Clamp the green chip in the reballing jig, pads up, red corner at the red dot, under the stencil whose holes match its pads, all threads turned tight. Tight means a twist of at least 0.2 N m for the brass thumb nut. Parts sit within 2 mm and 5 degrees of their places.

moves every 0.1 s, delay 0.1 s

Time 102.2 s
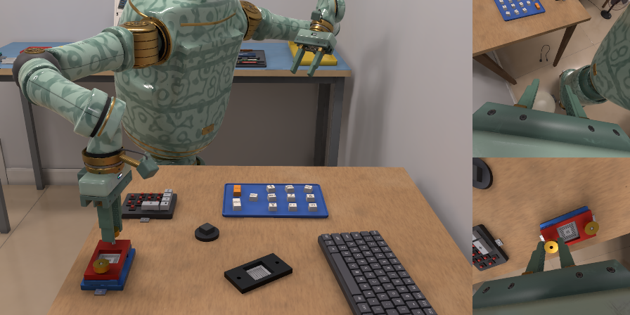C523 R447621441501600499481500402025e402562498 L548591609459576450423501563047e575579703

R499501500
hold
R499501500
R499501499
R499501498
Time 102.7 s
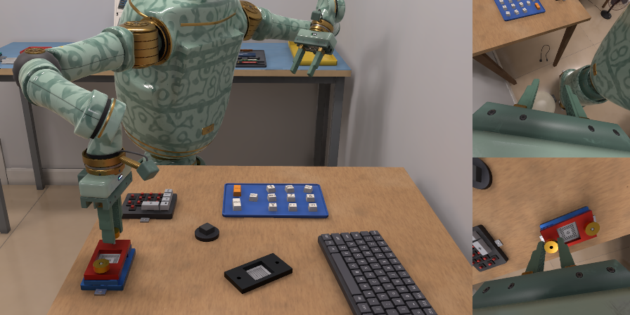C523 R447621441501600499481500402025e402562498 L548591609459576450423500563047e575579703

R500502498
R501502499
hold
R501500500
R501500501
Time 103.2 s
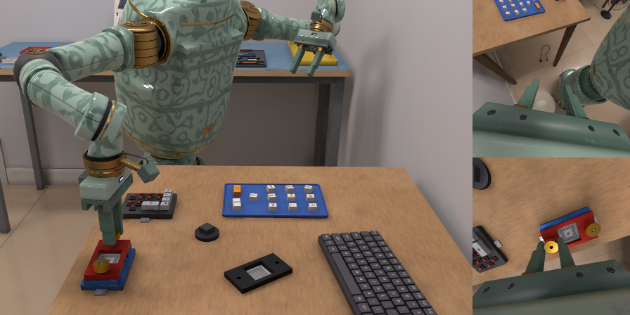C523 R448622441501600500481500402025e402563498 L548591609459576450423501563047e575579702

R500500502
R499501502
R498501502
R498501502
R497501501
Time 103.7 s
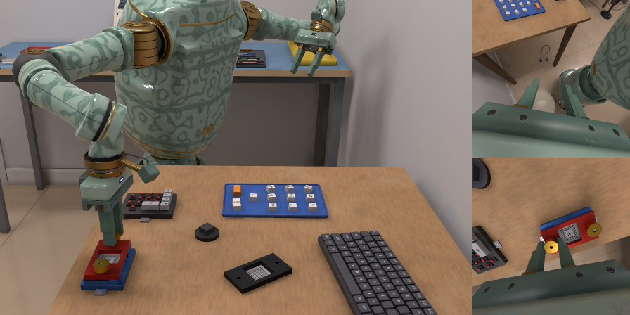C523 R448623441501600499482499402025e402563498 L548591609459576450423500563047e575579703

R497501501
R497501500
R497501499
hold
R498502498500500501490
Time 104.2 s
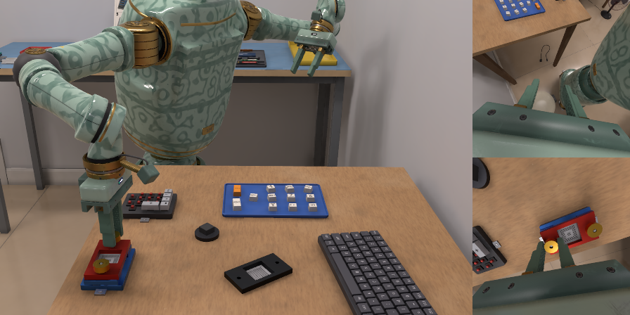C523 R448623441502600499482500402025e402563498 L548591609459576450423501563047e575579703

R499502498
R500502498
hold
R500502498
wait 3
R500502499
R500502500
hold
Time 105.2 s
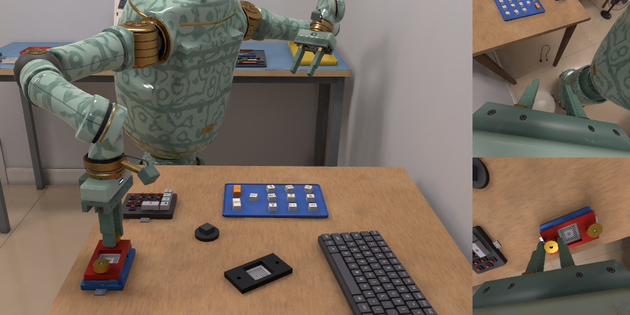C523 R448623441501600500481500402025e402563498 L548591609459576450423501563047e575579702

hold
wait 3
R500502500500505500500
R500502500500516500500
R500502500499530499500
R500502500499542499500
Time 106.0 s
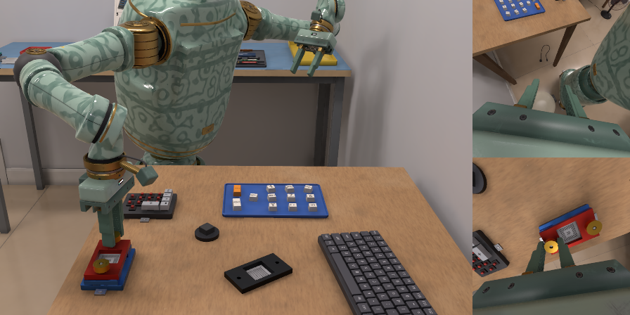C523 R448623441501600500465500406025e402563498 L548591609459576450423501563047e575579703

R500502500500549500500
R500502500500552500500
R500502500500552499500
R500502500500552499500
R500502500500552499500
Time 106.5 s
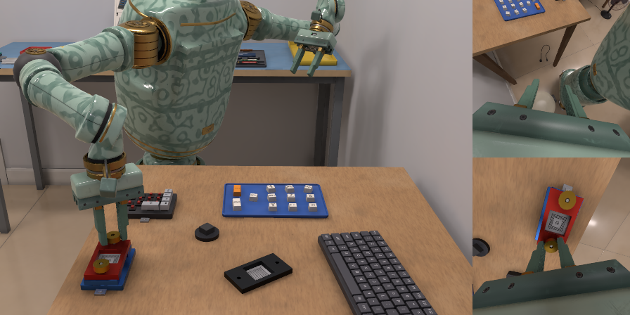C523 R447623441501600499404501470025e402563498 L548591609459576450423501563047e575579703

R500502500499552499500
R500502500499552500500
R500502500500552499500
R500502500500552499500
R500502500500552499500
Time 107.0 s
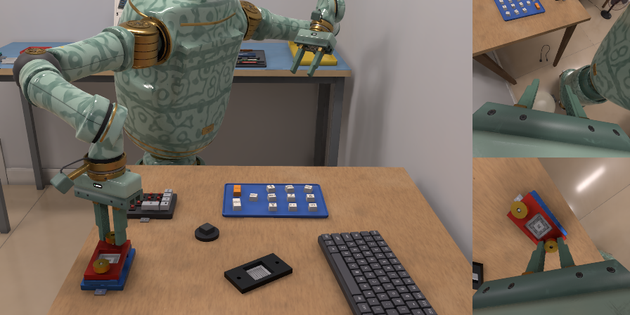C523 R447623441501600499421501562025e402563498 L548591609459576450423501563047e575579703

R501502500500552499500
R501502500500552499500
R501502500500552499500
R501502500500551499500
R500502500499543499500
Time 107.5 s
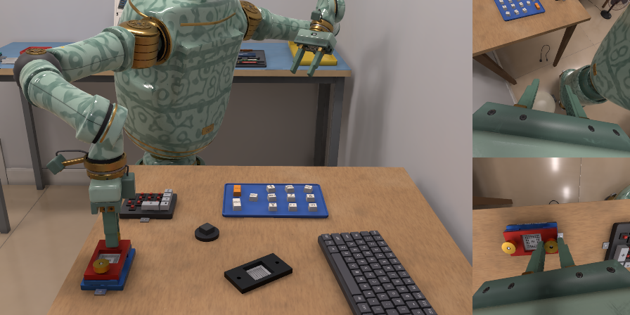C523 R447623441500600499506500600025e403563498 L548591609459576450423501563047e575579703

R500502500499530500500
R500501500500518500500
R501501500500508500500
hold
hold
